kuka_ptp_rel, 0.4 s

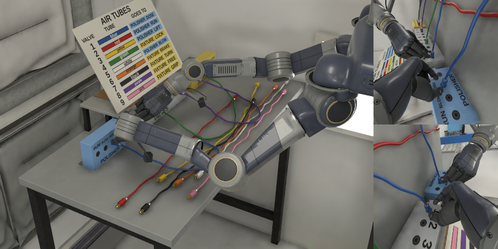R joints -10 67 -54 39 62 -39 -75, 700 147 74, 69 4 -72, -6 100 0, 10, tips 15 29 124, 15 64 125, 6 44 73, -10 41 66, -22 39 59. L joints 42 60 -52 51 93 -62 -125, 701 279 74, 76 -4 -65, 5 100 -1, 10, tips 15 -29 124, 15 -65 126, 6 -44 73, -10 -40 66, -21 -39 59. Torso joints 594. Base. Camera -170 1330 933, 44 -74 -52, -87 -50 -1

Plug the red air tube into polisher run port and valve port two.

R: PTP_REL {A1 8.06, A2 -3.93, A3 -4.94, A4 21.75, A5 -25.69, A6 -7.54, A7 32.02}
R: GRIP(9.6)
L: PTP_REL {A1 8.71, A2 -3.36, A3 -3.40, A4 16.78, A5 -11.14, A6 5.29, A7 19.54}
L: GRIP(10.3)
L: SET_middle({middle_x 0.0, middle_y -0.3, middle_z 1.7})
